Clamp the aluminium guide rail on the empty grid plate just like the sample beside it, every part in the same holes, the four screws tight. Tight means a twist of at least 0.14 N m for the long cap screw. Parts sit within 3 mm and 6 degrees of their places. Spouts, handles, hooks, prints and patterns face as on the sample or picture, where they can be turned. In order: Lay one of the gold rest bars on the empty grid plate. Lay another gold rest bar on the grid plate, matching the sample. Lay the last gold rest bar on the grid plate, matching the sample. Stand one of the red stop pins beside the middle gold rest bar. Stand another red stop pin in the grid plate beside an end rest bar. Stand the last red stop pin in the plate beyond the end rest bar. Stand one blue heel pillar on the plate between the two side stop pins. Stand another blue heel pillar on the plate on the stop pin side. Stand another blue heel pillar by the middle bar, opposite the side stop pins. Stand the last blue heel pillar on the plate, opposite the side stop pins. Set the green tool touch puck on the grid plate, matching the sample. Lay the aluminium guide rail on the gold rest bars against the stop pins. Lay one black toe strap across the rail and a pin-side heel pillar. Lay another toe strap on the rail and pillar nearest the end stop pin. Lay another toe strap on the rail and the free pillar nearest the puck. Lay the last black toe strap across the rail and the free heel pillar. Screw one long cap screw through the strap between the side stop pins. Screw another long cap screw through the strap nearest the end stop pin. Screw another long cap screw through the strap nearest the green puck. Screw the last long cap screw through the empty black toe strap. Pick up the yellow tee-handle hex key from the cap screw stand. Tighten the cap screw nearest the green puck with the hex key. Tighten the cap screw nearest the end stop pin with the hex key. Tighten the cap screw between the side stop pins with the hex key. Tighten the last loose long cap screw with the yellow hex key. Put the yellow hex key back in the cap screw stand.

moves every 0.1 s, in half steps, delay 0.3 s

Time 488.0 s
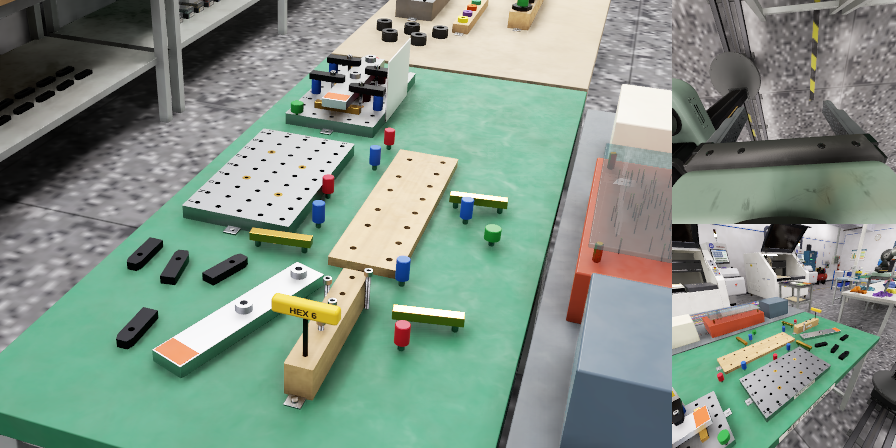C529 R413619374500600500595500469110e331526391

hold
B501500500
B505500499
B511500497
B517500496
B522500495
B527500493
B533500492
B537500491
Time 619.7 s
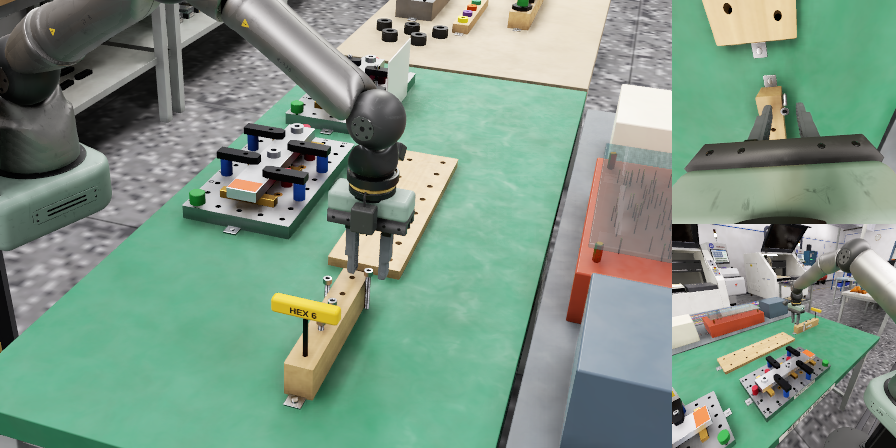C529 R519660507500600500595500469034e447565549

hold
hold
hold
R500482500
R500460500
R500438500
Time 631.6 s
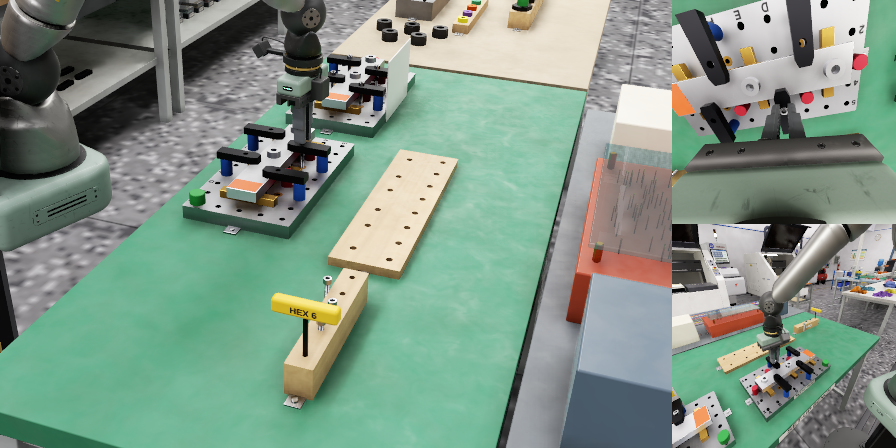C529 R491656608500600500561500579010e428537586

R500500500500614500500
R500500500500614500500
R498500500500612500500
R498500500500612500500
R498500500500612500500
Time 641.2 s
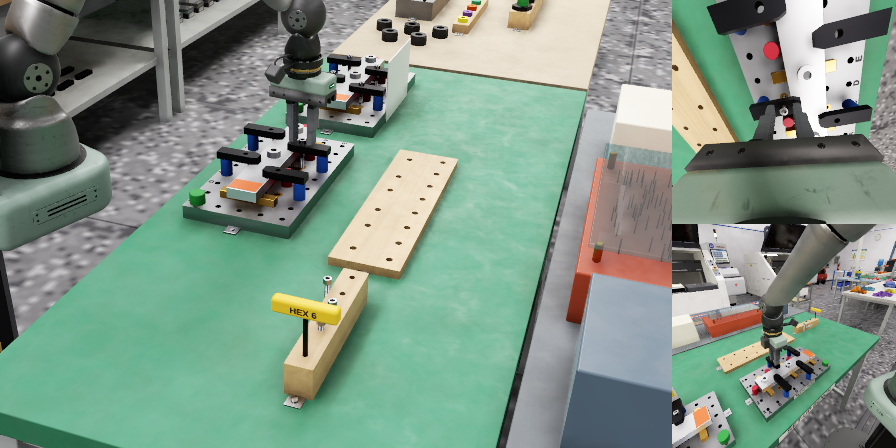C529 R491657608500600500403500523025e422540619

R500500500500388502500
R500500500500388502500
R500500500500388500500
R498500500502388500500
R500500500500390500500
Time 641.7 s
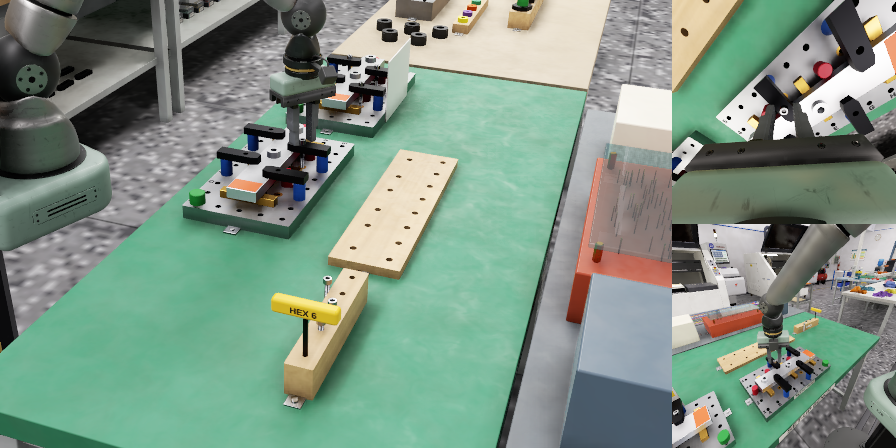C529 R492657608500600500434500425025e424538609

R500500500500390500500
R500500500500388500500
R500500498500388500500
R500500500500388500500
R500500500500388500500
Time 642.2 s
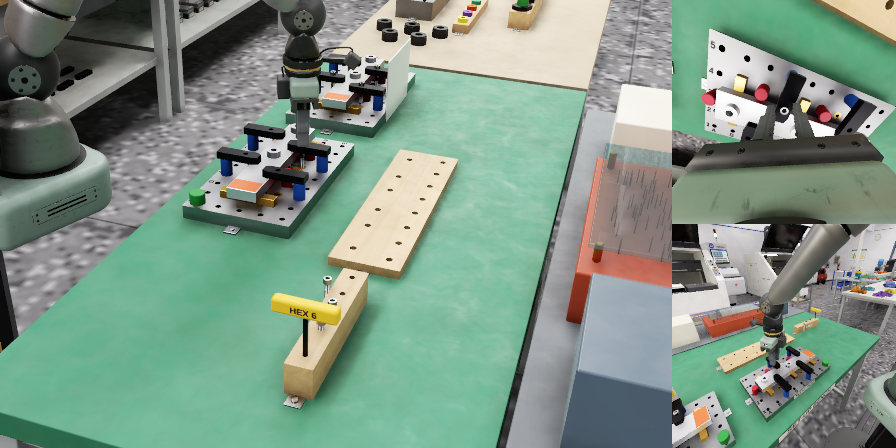C529 R492657608500600500534500406025e425537601

R500500500500388500500
R500500500500388500500
R500500500500390500500
R500500500500390500500
R500500500500388500500
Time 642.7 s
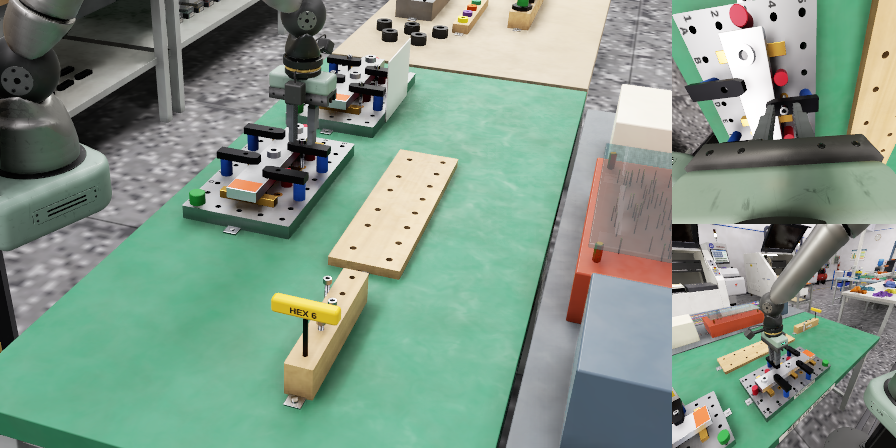C529 R491657608500600500599500486025e427536593

R500500500500388500500
R500500500500388500500
R500500500500396500475
R500500500500436500500
hold
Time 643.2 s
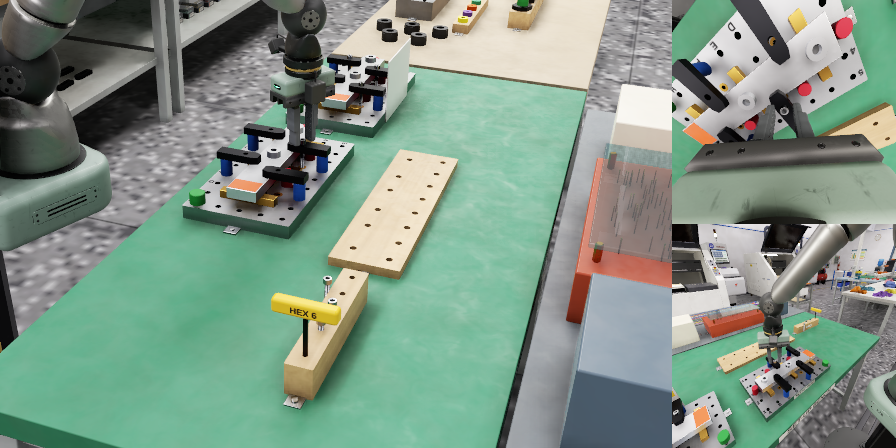C529 R491657608500600500560500580025e429537585

R500500500500498500500
hold
hold
R500500500500548500500
R500500500500596500500
R500500500500610500500
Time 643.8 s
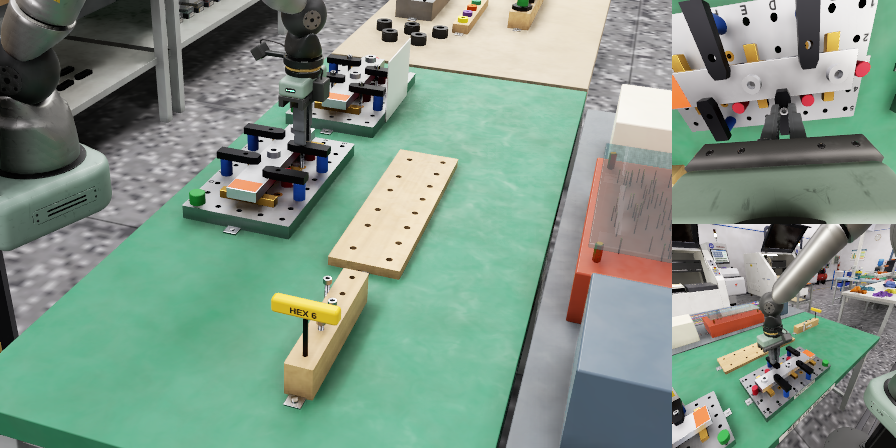C529 R492657608500600500535500594012e429538583

R500500500500610500500
R500500500500610500500
R500500500500610500500
R500500500500610500500
R498500500500610500500
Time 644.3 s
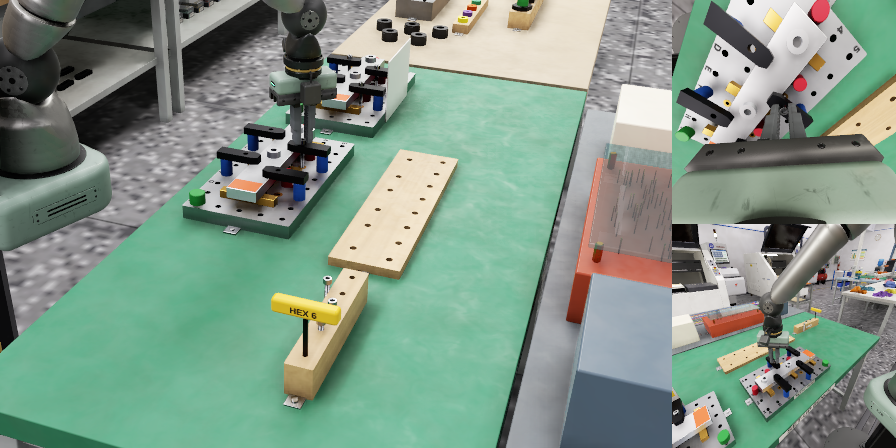C529 R492657608500600500598500522012e427537591

R498500500500612500500
R498500500500612500500
R498500500500610500500
R498500500500610500500
R498500500500612502500
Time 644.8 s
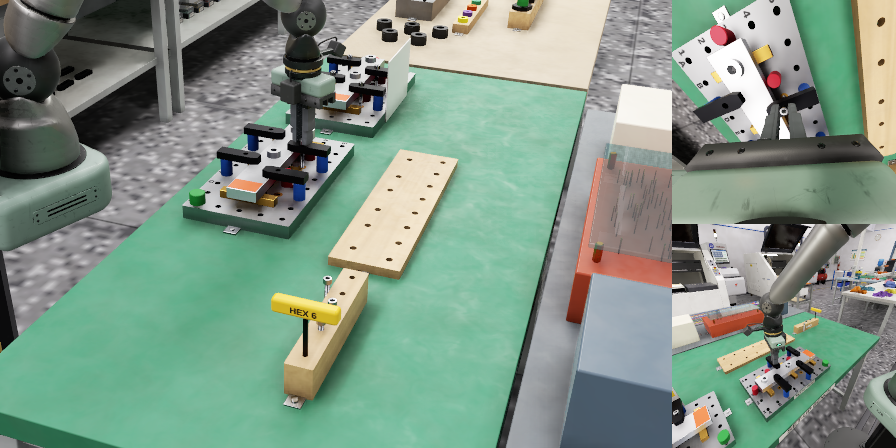C529 R492657608500600500566500425012e426536598

R498500500500610502500
R498500500500610500500
R498500500500610500500
R498500500500610502500
R498500500500612502500
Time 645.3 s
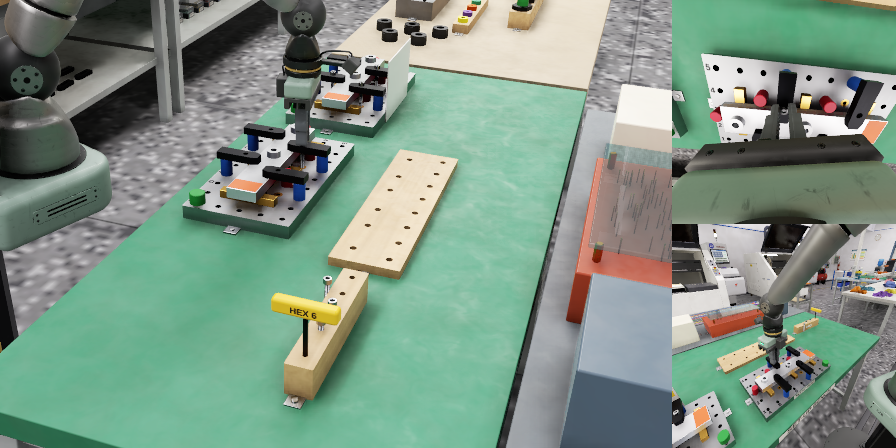C529 R492657608500600500466500406012e424537607

R498500500500612500500
R498500500500610500500
R498500500500610500500
R498500500500610500500
R500500500500610500500
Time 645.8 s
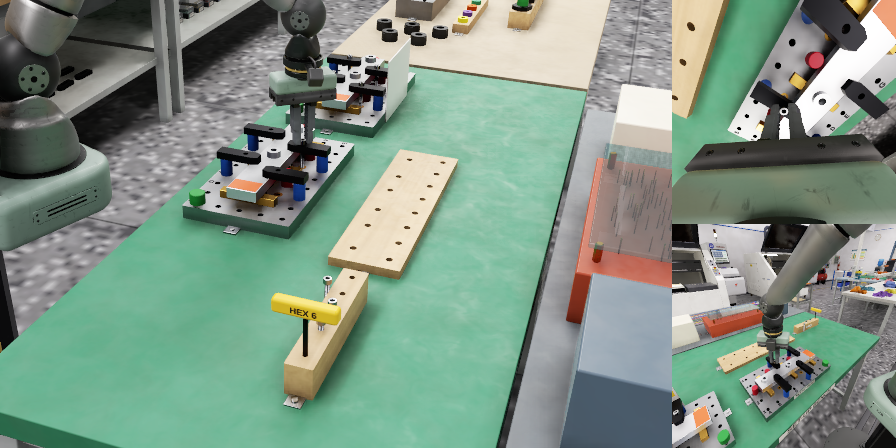C529 R492657608500600500401500485012e423539616

R500500500500610500500
R500500500500612500500
R500500500500604502500
R500500500500564502500
hold
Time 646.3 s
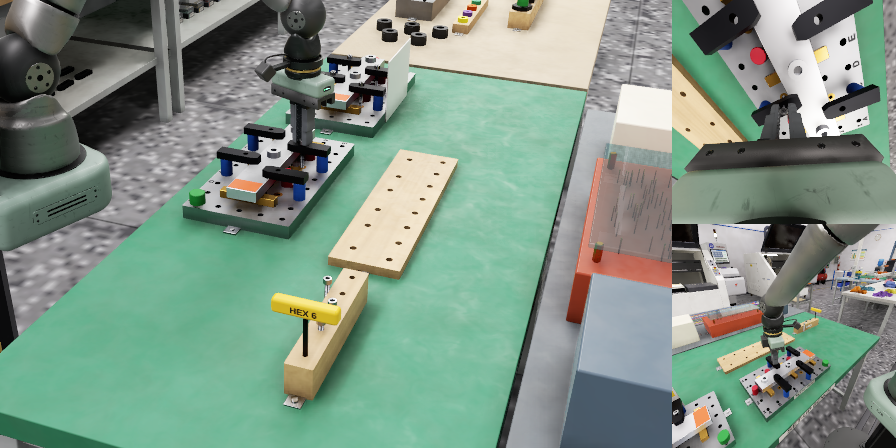C529 R492657608500600500439500579012e422543626

R500500500500502500500
hold
R500500500500500500514
hold
hold
hold
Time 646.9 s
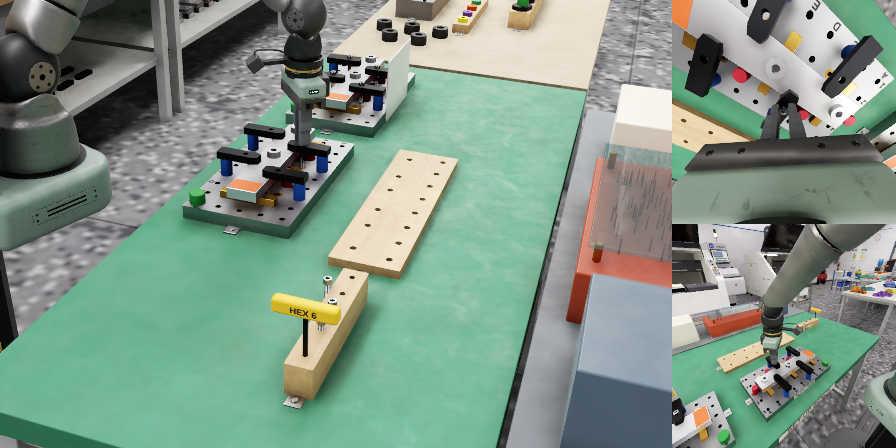C529 R491657608500600500464500593012e422545630

R500496500
R500482500
R501470494500496500500
R502470468500476500500
R508476436500456500500
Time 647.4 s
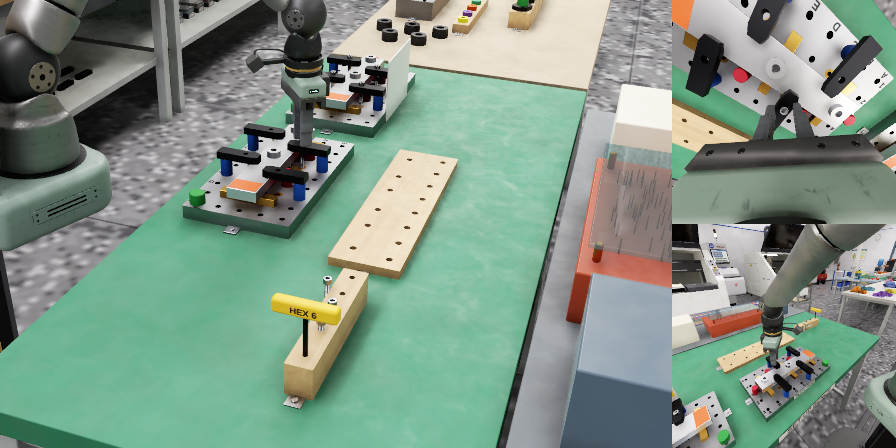C529 R492655608500600500464500593026e421544629

R511486415500440500500
R512496405500430500509
R512500401500428500500
R512500399500428500500
R512500399500426500500
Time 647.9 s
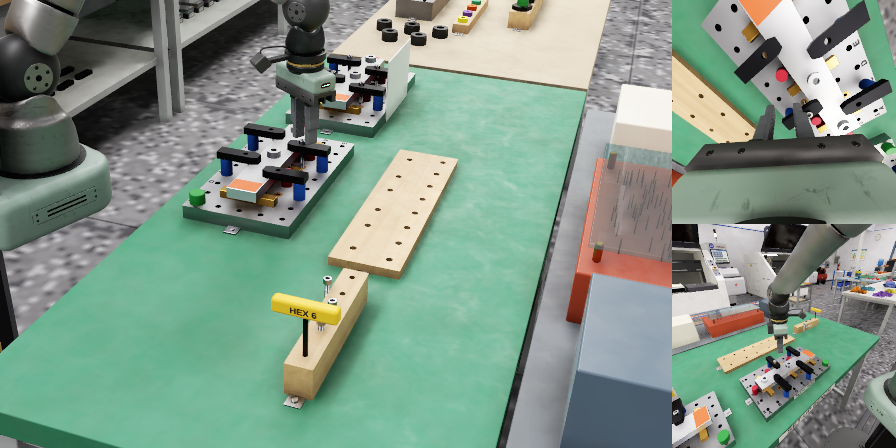C529 R494650591500600500427500568031e424540617

R512498399500426500500
R512498401500428500500
R512500401500426500500
R512500401500426500500
R512500401500428500500
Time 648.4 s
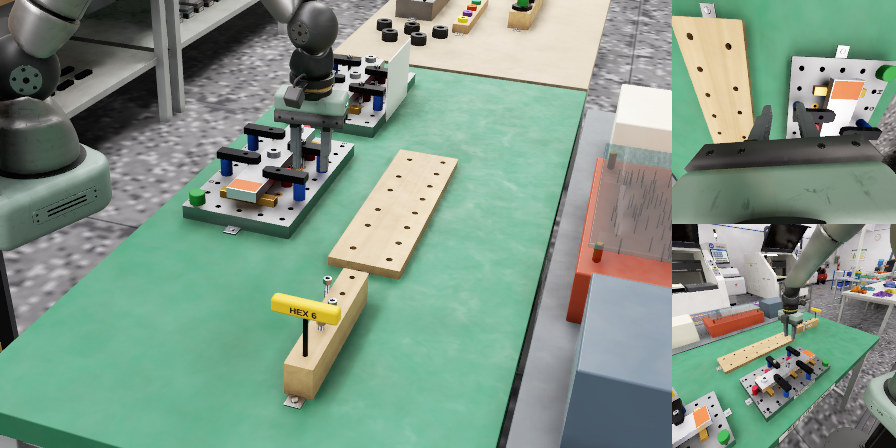C529 R497650563500600500400500505035e432540599

R512500401500428500500
R512500401500426498500
R512500399498426498500
R512498399498428500500
R512500401500426500500
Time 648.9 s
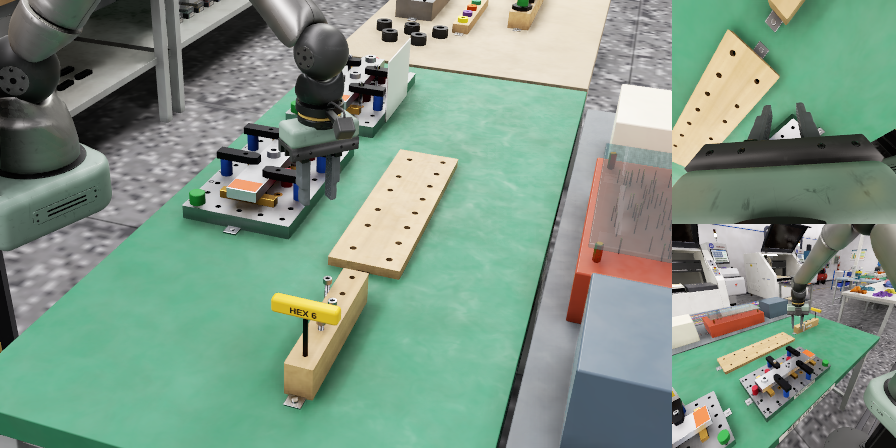C529 R501650535500600501421500439035e438544580

R512500401500428500500
R512504405500430500500
R510512417500438500500
R504522450500464498500
R502526486498488498500
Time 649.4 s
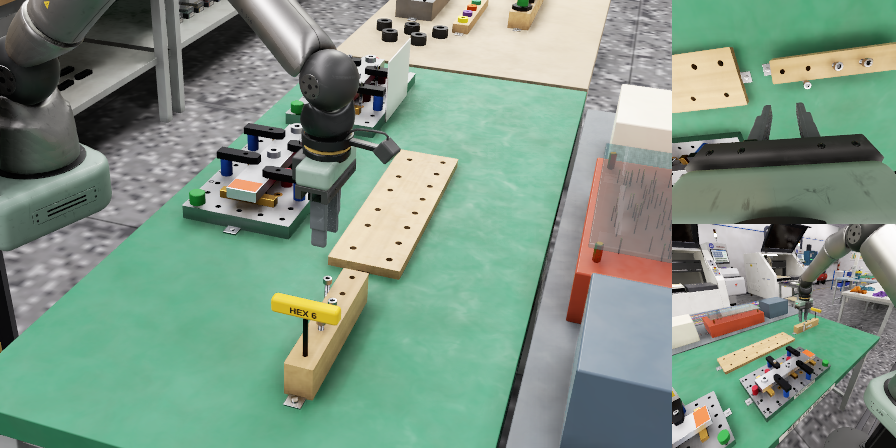C529 R504650507500600500478500402035e442553560

R502520500498498500500
R500512502
R500504500
hold
hold
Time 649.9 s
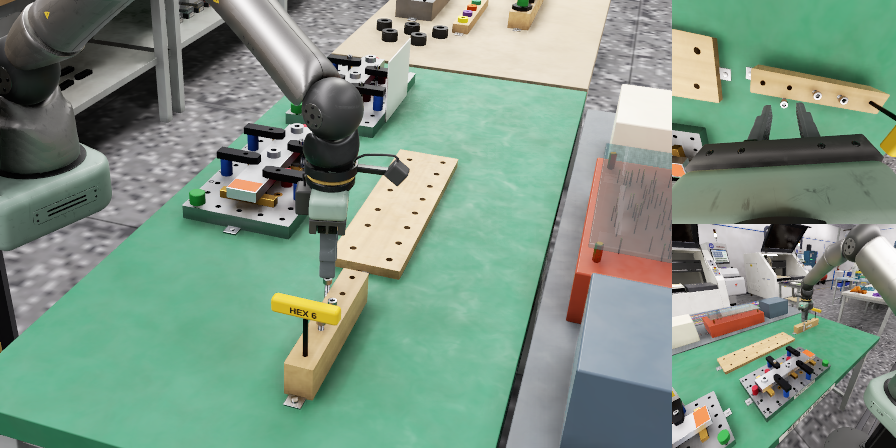C529 R505655501500600500495500400035e444557554

hold
R500510500
R500522500
R500524500
R500520500
R500514500
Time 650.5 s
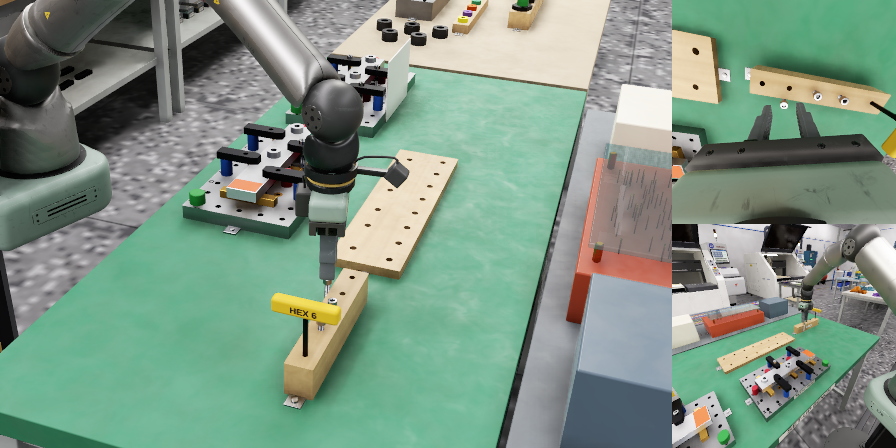C529 R505657501500600500494500400035e444558554

hold
hold
R500498500500500500465
hold
hold
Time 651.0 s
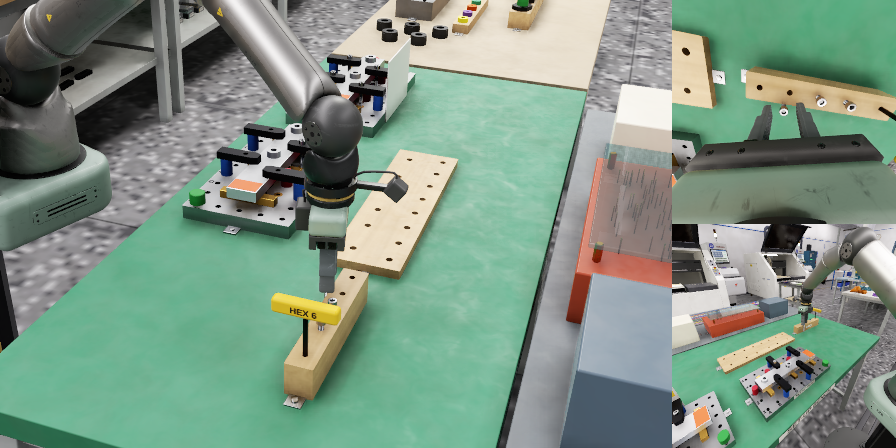C529 R505661501500600500494500400035e445559554

hold
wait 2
R500482500
R500460500
R500440500
R500432504500498500500
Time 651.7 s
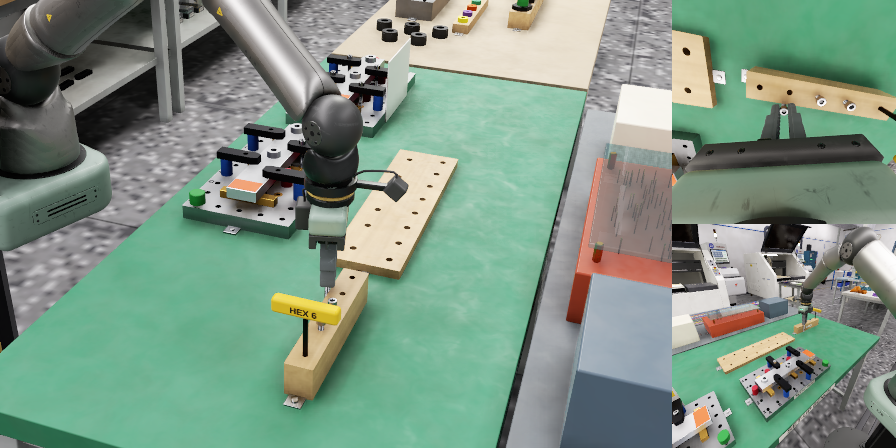C529 R505660501500600500494500400011e445559554

R494440517500484500500
R489458537500468500500
R487478559500452500500
R483490574500438502500
R482494580500432502500
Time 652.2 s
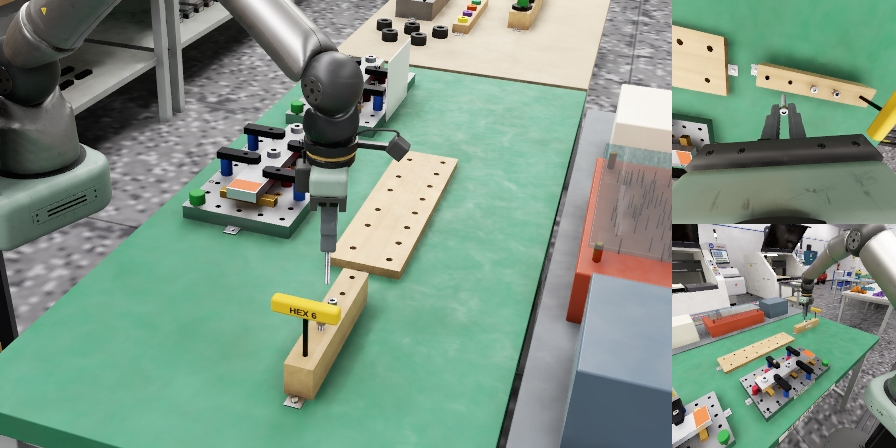C529 R504645503500600500503500400011e439551558

R482494582502430500500
R480494582502430500500
R480494582500430500500
R482496582500430500500
R482496582500432500500
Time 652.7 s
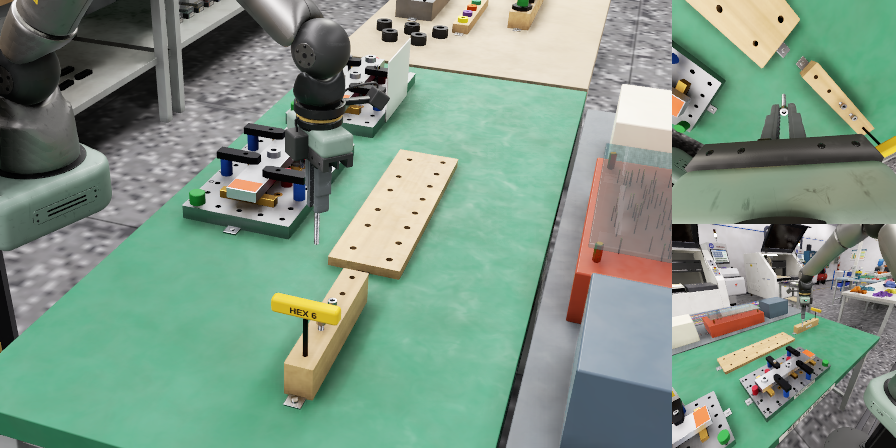C529 R499642524500600500560500420011e429540566

R482494582500432500500
R482494582500430502500
R482494582502430502500
R480496582502430500500
R480494582500432500500
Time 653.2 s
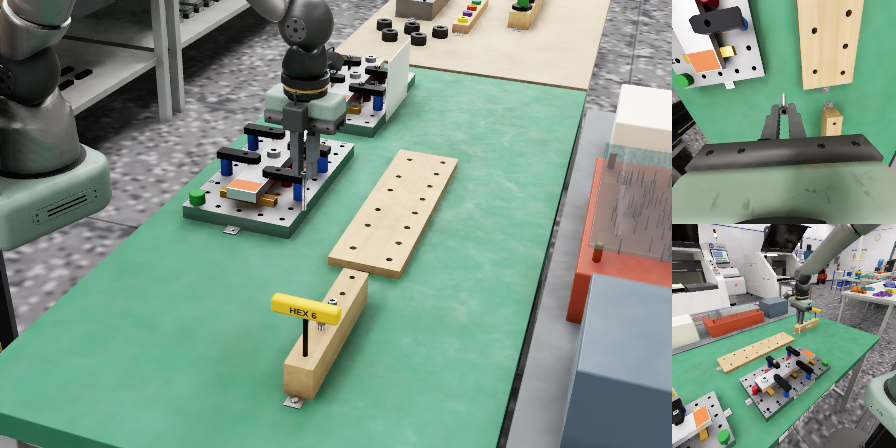C529 R494640547500600500597500475011e420534572

R482494582500432500500
R482496582502430500500
R480496582502430500500
R480494582500430500500
R482494582500430500500
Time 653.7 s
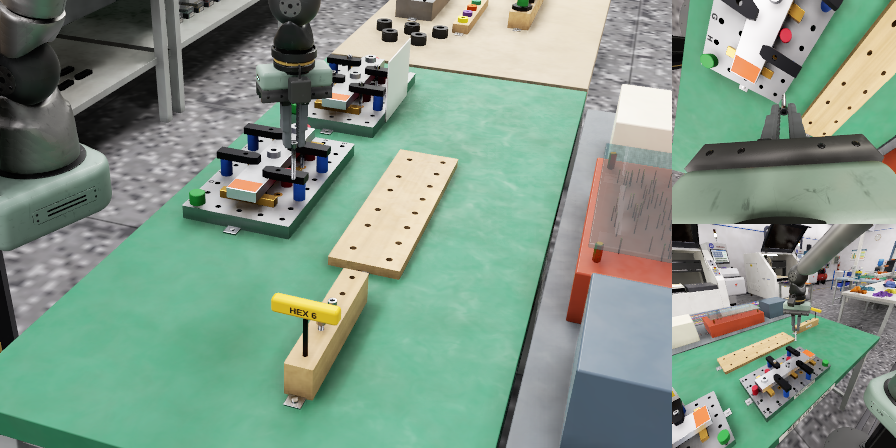C529 R489639571500600500591500541011e413530578

R482494582500432500500
R482496582500432500500
R480494582500430500500
R480496582502430500500
R482496582502432502500
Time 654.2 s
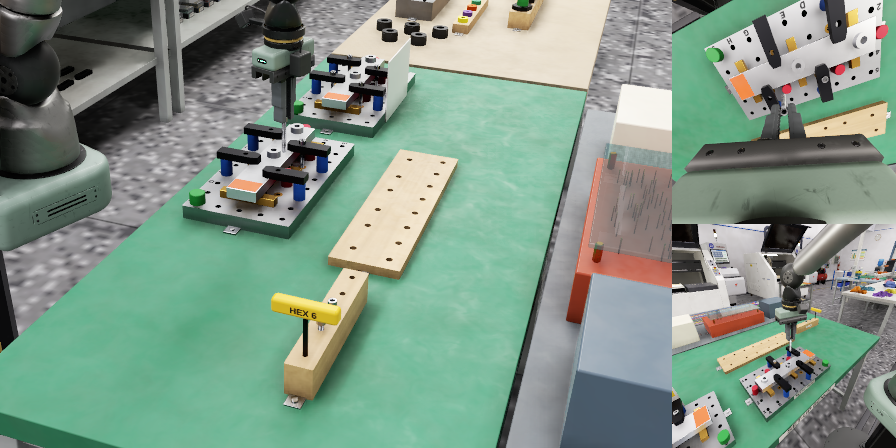C529 R483637594500600500545500589011e409528583

R482496580500432500500
R483502576500434500500
R484508568500442500500e518508498
R493518541502466500500
R497524512
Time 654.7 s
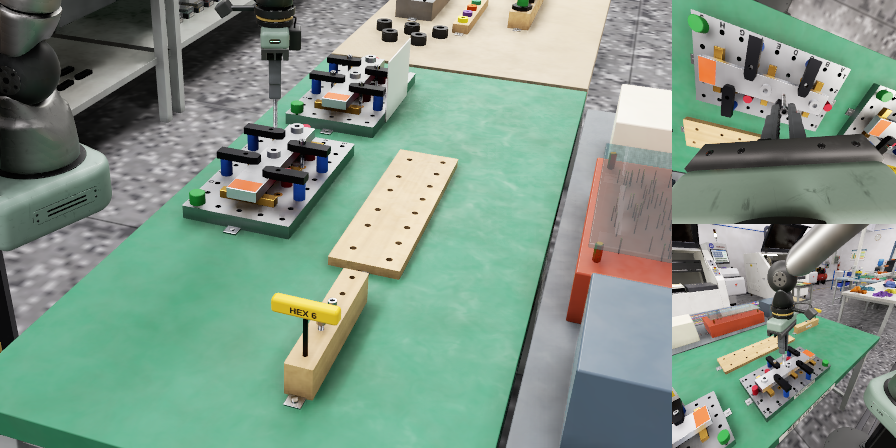C529 R478636616500600499479501598011e409528587

R498520500
R502510500
R502504500
hold
hold
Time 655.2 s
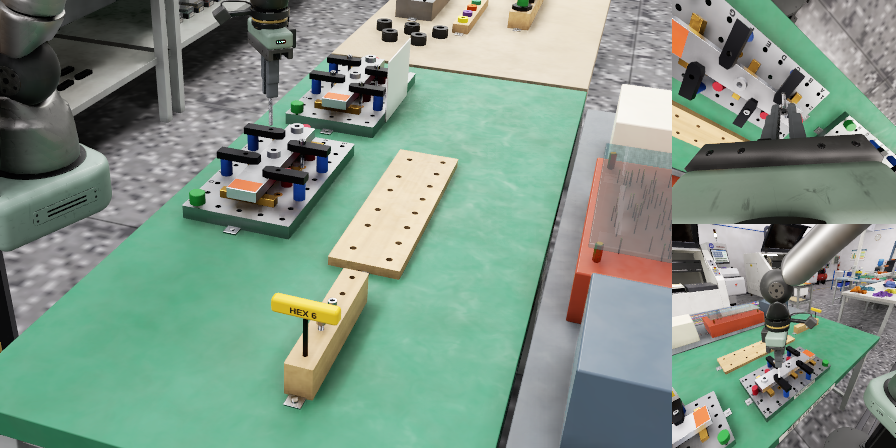C529 R476641624500600500459500591011e413530586

R500504498
R498510498
R498514500
R500514500
hold
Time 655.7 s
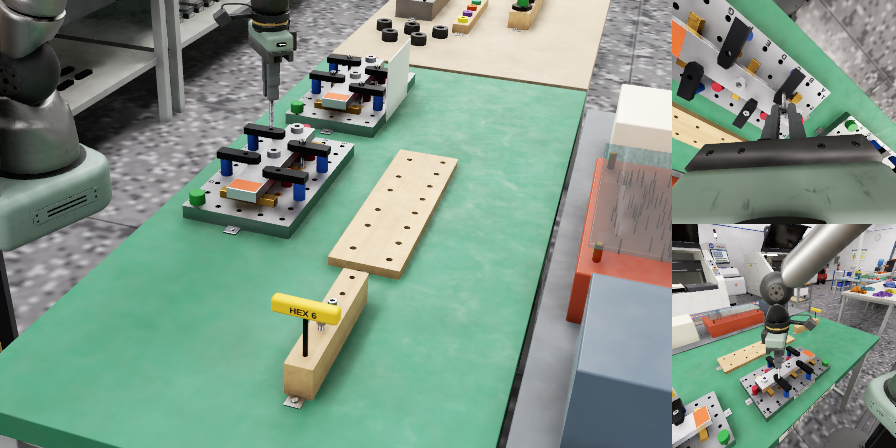C529 R476642623500600500459500591011e414530586

R500502500
hold
hold
R500512500
R500526500
R500532502
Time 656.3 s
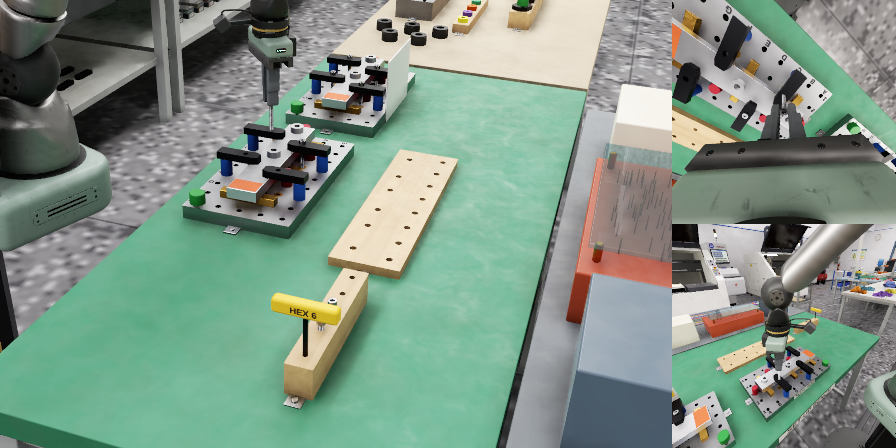C529 R476644623500600500459500591011e415530586

R500532502e527512493
R500530500e526512489
R502526498e521512491
R500522500
R500518500
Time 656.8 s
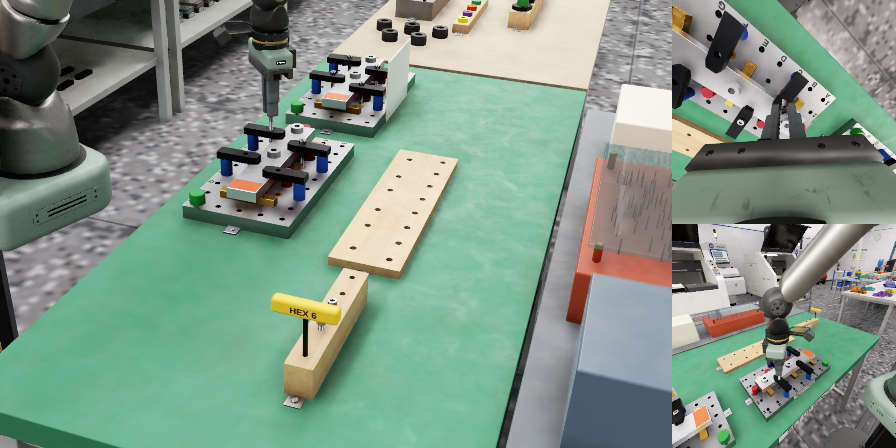C529 R476652624500600500459500591011e421533584

R500512500
R500504500
hold
hold
R500502500500548500500
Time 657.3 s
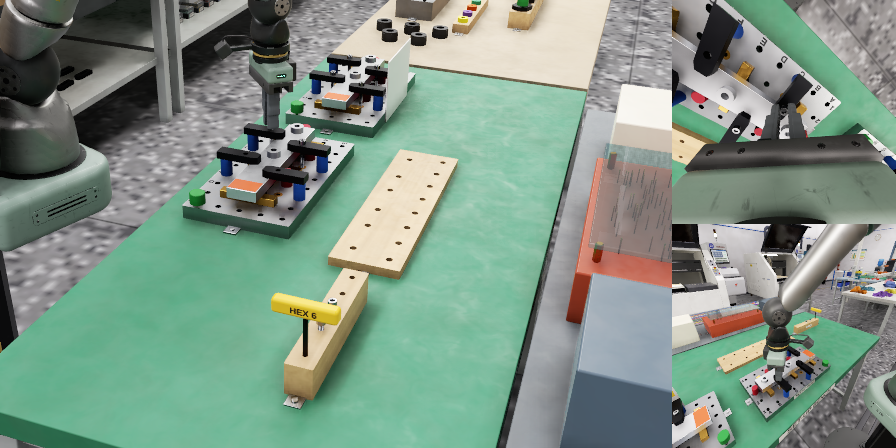C529 R476656624500600500459500591011e424535584

R500500500500598500500
R500500500498616500500
R500500500498616500500
R500500498500614500500
R500500498500614500500
R500500498500616500500
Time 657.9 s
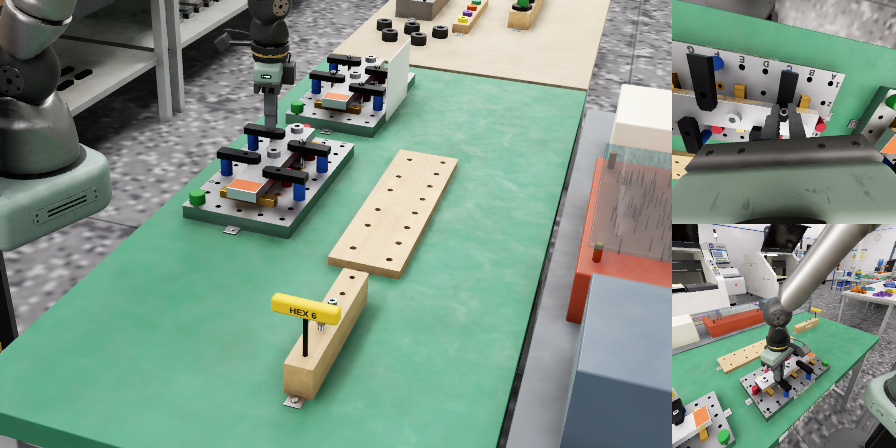C529 R476656624500600500528500596011e421533590

R500500498500616500500
R500500498500614502500
R498500498500614502500
R498500498500616500500
R498500498500616500500
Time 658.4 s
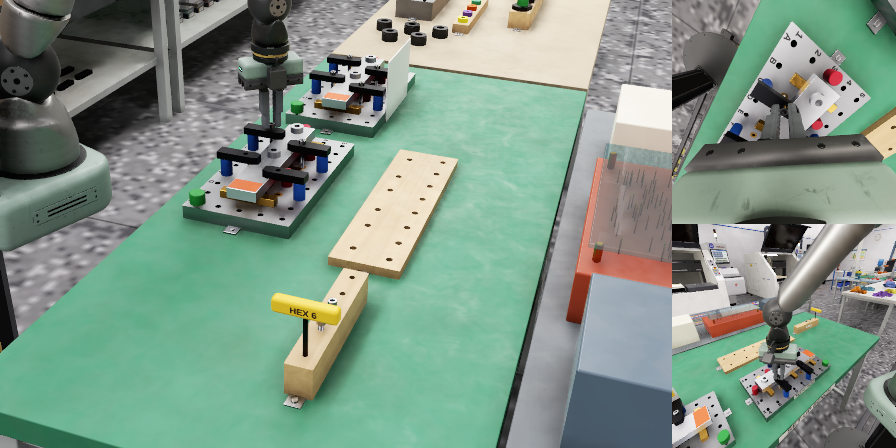C529 R476656624500600500598500518011e419533597

R498500498500614502500
R498500498500614502500
R498500498500614502500
R498500500500616502500
R498500500500616502500
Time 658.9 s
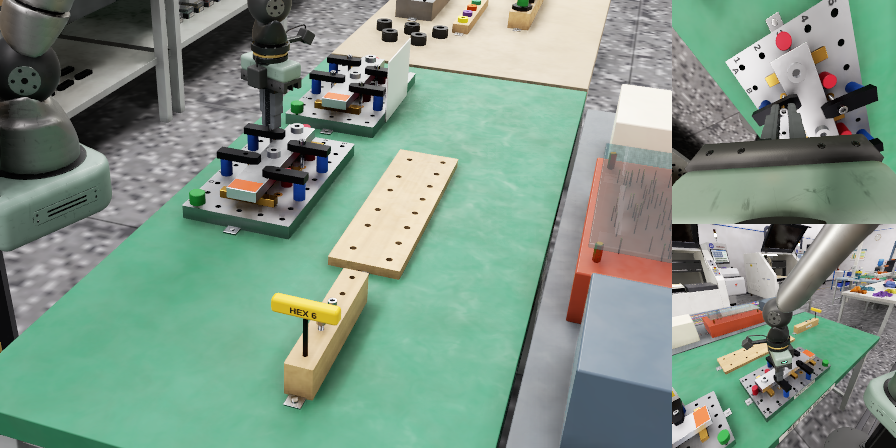C529 R476656624501600500560500420011e416532603

R498500500500614500500
R498500500500614500500
R498500500500616500500
R498500500500616500500
R498500500500614500500
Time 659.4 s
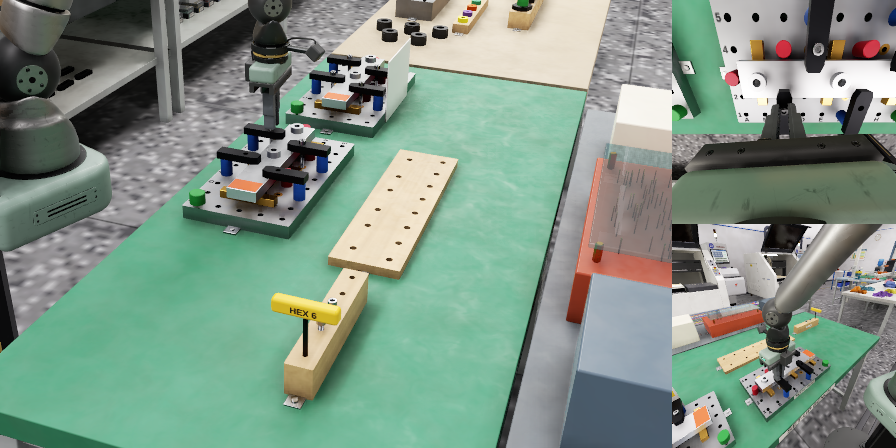C529 R476656624501600500456500410011e414533610

R498500500500614500500
R498500500500616500500
R500500500500616500500
R500500500500614500500
R500500500500614498500
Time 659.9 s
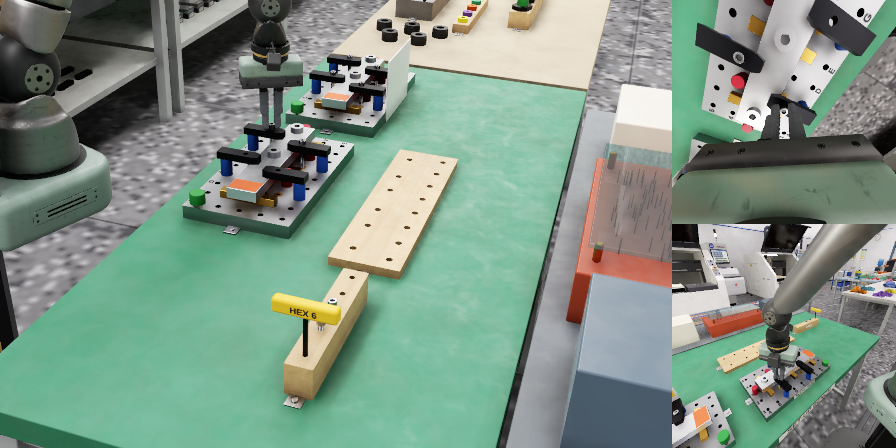C529 R476656624500600499400500500011e411535618

R500500500500608498515
R500500500500566500500
R500500500500522500500
hold
R500500500500490500500
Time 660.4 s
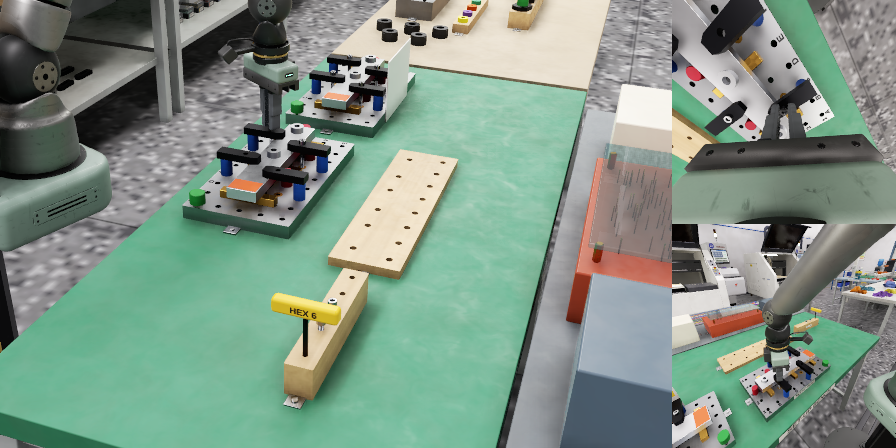C529 R476656624500600500449500586026e409537626

R500500500500452500500
R500500500500412500500
R500500500500394500500
R500500500500390500500
R500500500500390500500
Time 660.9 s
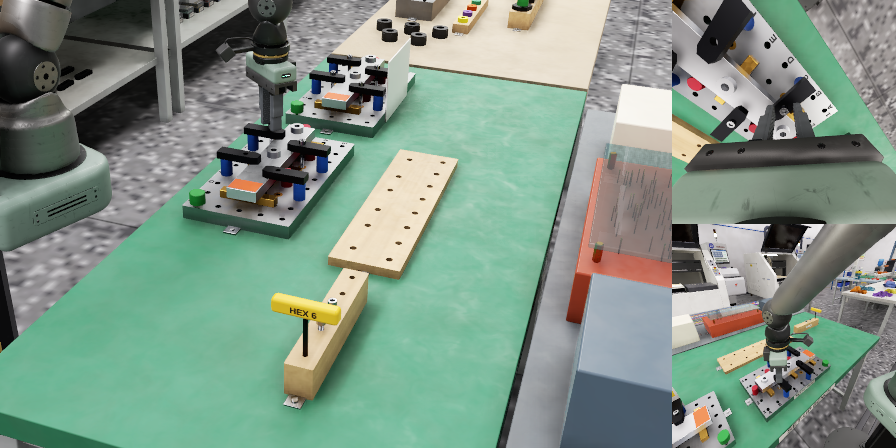C529 R476656624500600500432500573026e410536623

R500500500500390500500
R500500500500390500500
R500500500500390500500
R500500500500390500500
R500500500500392500500
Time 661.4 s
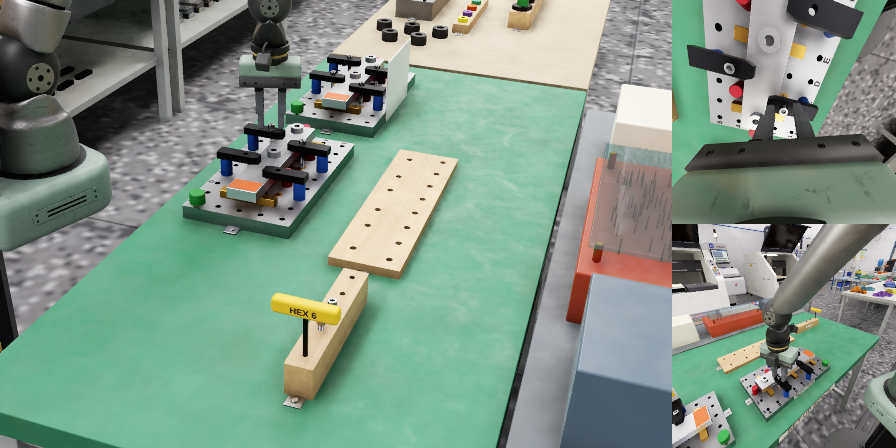C529 R476656624500600500403500477026e412534615

R500498500500392500500
R500498500500390500500
R500500500500390502500
R500502500500390502500
R500500500500390500500
